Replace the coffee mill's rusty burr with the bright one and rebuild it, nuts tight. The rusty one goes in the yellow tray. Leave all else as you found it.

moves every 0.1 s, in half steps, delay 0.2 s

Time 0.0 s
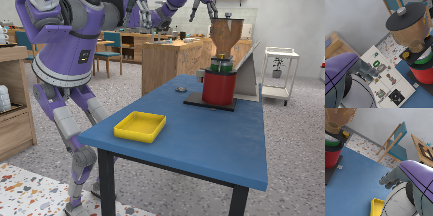C520 R476499473500600500582500443096t515488623i521606624m504606625r487607622e432454416 L546491548500600500418500557096t515512623i521394624m504394625r487393622e497489612

hold
B498502506
B493508521
B486515539
B480520553
B479521556
B482518548
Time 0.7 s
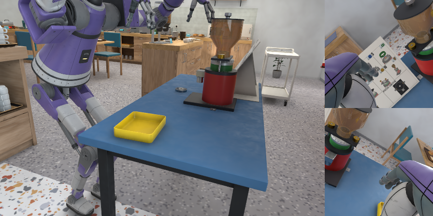C520 R480499488500600500587500451096t515488623i521606624m504606625r487607622e441454426 L543491568500600500413500549096t515512623i521394624m504394625r487393622e487489628

B489512532
hold
hold
hold
hold
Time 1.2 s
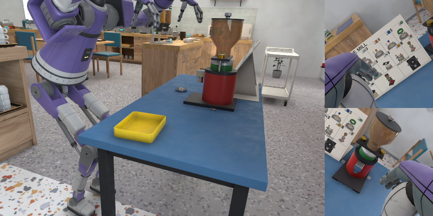C520 R481499503500600500591500460096t515488623i521606624m504606625r487607622e449454438 L536491590500600500408500540096t515512623i521394624m504394625r487393622e475489643

hold
hold
hold
hold
hold
hold
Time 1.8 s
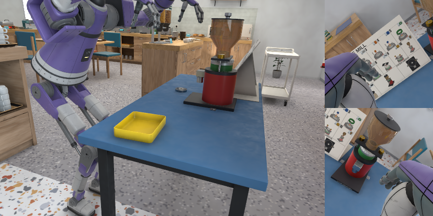C520 R481499502500600500591500460096t515488623i521606624m504606625r487607622e449454438 L536491589500600500409500540096t515512623i521394624m504394625r487393622e476489642

hold
L502502500498500502500
hold
L504504499496500501500
L504504499
Re500500500 L505504497496502501500e507510497
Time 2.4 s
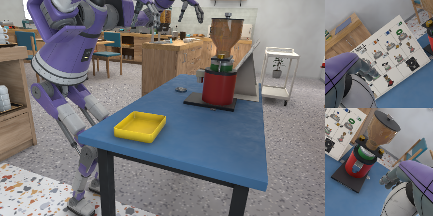C520 R481499502500600500591500460096t515488623i521606624m504606625r487607622e449454438 L537491589499600498409500540096t515512623i521394624m504394625r487393622e476490642

L505504497496502501500e511510496
Re500500500 L507502493496504501500e511510494
L507504493495504503500e513508496
L508502489496504501500e513508494
L508502487496504501500e513506494
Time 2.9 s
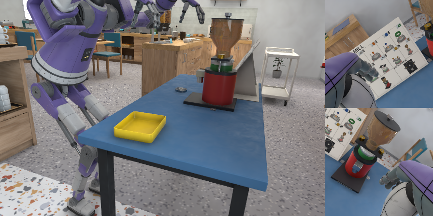C520 R481499502500600500591500460096t515488623i521606624m504606625r487607622e449454438 L538492587498600495410500543096t515512623i521394624m504394625r487393622e478492641

L508500485496504501500e515504492
L509498483498506502500e517502493
L509496481498506500500e518498491
L509494479498506500500e518496491
Re498498500 L507492479500506500500e516492490
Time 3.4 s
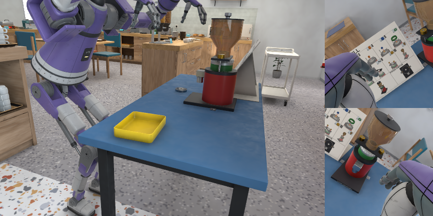C520 R481499502500600500591500460096t515488623i521606624m504606625r487607622e449454438 L540492583496600492411500547096t515512623i521394624m504394625r487393622e482493639

L507490479500506500500e518490491
Re498500502 L507488481500506498500e514488490
Re498500500 L507488481502506498500e514484490
Re498500498 L507486481504506499500e512482490
L507486483504504499500e512482490
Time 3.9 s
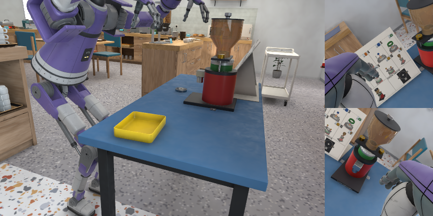C520 R481499502500600500591500459096t515488623i521606624m504606625r487607622e449453438 L542489578496600493414500551096t515512623i521394624m504394625r487393622e486490636

Re502502500 L506486487503502496500e507482493
L504486488503502496500e503484494
L503486492505502497500e503484494
L503486492505502497500e503480494
L503488494504502499500e501480496
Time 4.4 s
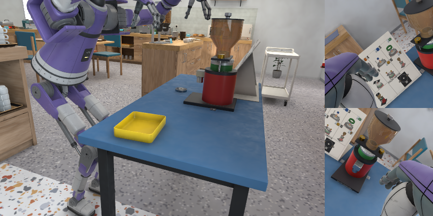C520 R481499502500600500591500460096t515488623i521606624m504606625r487607622e449454438 L543486575498600497416500554096t515512623i521394624m504394625r487393622e488485634

L500488498502502498500
L502490498502500498500
L502494498502500498500
L500496498502500498500e498492500
L500496500
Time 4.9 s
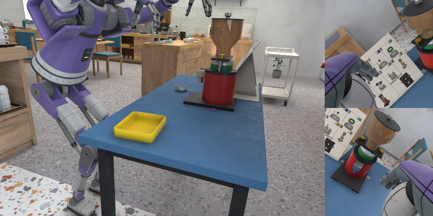C520 R481499502500600500591500460096t515488623i521606624m504606625r487607622e449454438 L544483574499600499416500554096t515512623i521394624m504394625r487393622e489482633

hold
hold
R502500498 L500502498
R507500493505500497500 L502504488
R514498486511502494500 L506508475
R526498474520502491500 L512516451
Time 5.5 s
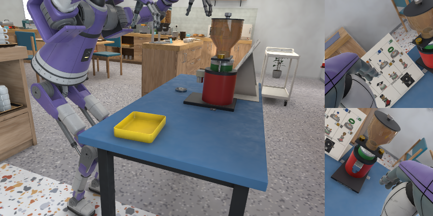C520 R482499502500600500591500460096t515488623i521606624m504606625r487607622e448454437 L544483574500600500416500554096t515512623i521394624m504394625r487393622e489481633

R540498464526502486500 L519524430
R547498457531504483500 L521530414
R549498457533504481500 L524532409
R550498455536504479500 L522534412
R550498455536504479500 L520536426e530496462
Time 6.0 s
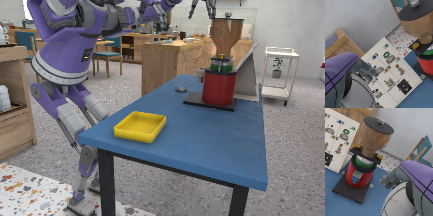C520 R491498495512597521590498457096t515488623i521606624m504606625r487607622e440467423 L548488558500600500416500554096t515512623i521394624m504394625r487393622e497480624

R551498455536506479500 L512532451
R551498457535506481500 L506526477
R551498457536504479500 L501518494
R551498455536504479500 L500506500500500500500
R551500455536504479500e460544484 L500500500
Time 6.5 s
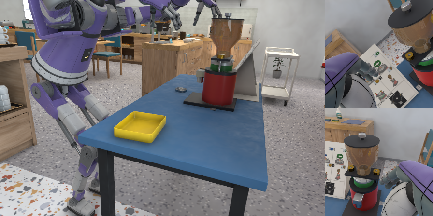C520 R505497485529583548588497453096t515488623i521606624m504606625r487607622e427483412 L551496544500600500416500554096t515512623i521394624m504394625r487393622e502481619

R551502455535506481500e466542487
R551502455535506481500e469538489
R551500457536504479500
R551500459534504479500
R553502460535506481500
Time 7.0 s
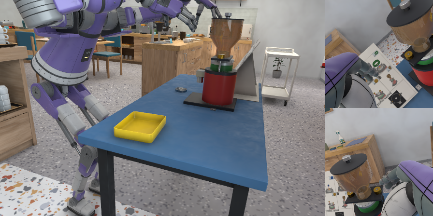C520 R519496474543558569586497449096t515488623i521606624m504606625r487607622e419493409 L551496544500600500416500554096t515512623i521394624m504394625r487393622e502481619

R556502462535506481500
R560504469536504479500
R568506482536506479500
R575510500533506481500
R577516526526504486500
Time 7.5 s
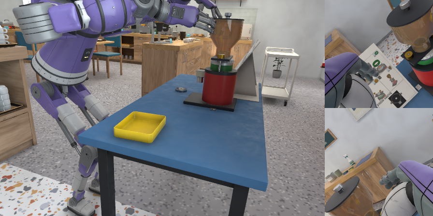C520 R533495465553526580584498445096t515488623i521606624m504606625r487607622e422504411 L551497544500600500416500554096t515512623i521394624m504394625r487393622e502481619

R570516547516502490500
R553514551509502495500
R533508537
R515504519
hold
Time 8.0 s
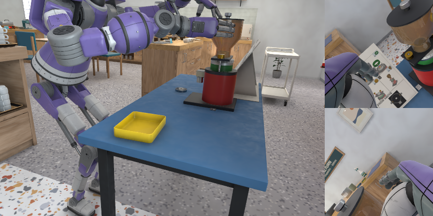C520 R550498473557507582582500443096t515488623i521606624m504606625r487607622e437517421 L552497544500600500416500554096t515512623i521394624m504394625r487393622e502481619

hold
hold
Rt500499500i500502500
Rt500493497i500508496m500504498r500502499
Rt500485492i500517490m500513493r500509495
Rt501479486i500521486m500518488r500515491
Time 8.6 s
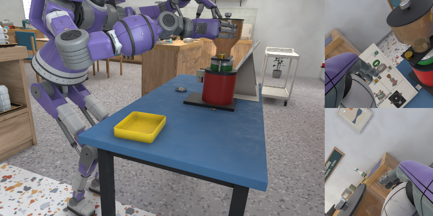C520 R551498475557507582582500443096t515488623i521606624m504606625r487607622e438518422 L551497544500600500416500554096t515512623i521394624m504394625r487393622e502481619

Rt499483487i500519485m500518486r500516489
Rt499489490i500511489m500512489r500515488
Rt499493493m500507494r500510491
Rr500506494
hold
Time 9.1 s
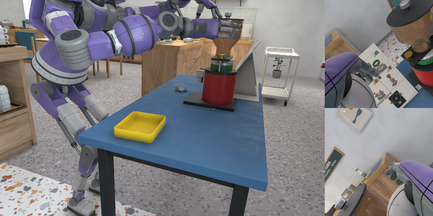C520 R551498475557507582582500443096t514465608i521629608m504628610r487626608e438518422 L551497544500600500416500554096t515512623i521394624m504394625r487393622e502481619

Rr500501499 Lm500501500
Li498500500m500515500r500508501
Li496500500m500547485r500538496
Li495500500m501556465r502563471
Li496500500m502544453r502555450
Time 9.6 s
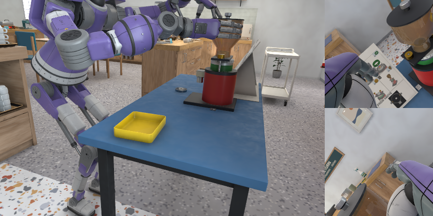C520 R551498475557507582582500443096t515464606i521630607m504630608r487631604e438518422 L551497544500600500416500554096t515512623i520394624m504402625r487398622e502481619

Lm502519463r503530453
Lr501506471
hold
Lm500500498r500499495
R503500507
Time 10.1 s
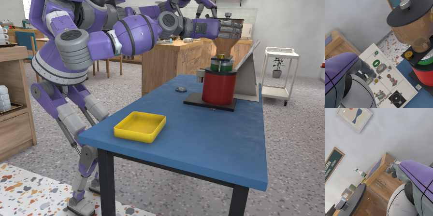C520 R551498475557507582582500443096t515464606i521630607m504630608r487631604e438518422 L551497544500600500416500554071t515512623i515395624m506456575r490461569e502481619

R511500520
R521500534
R529500545
R531500545500502500500e539510532
R526500540
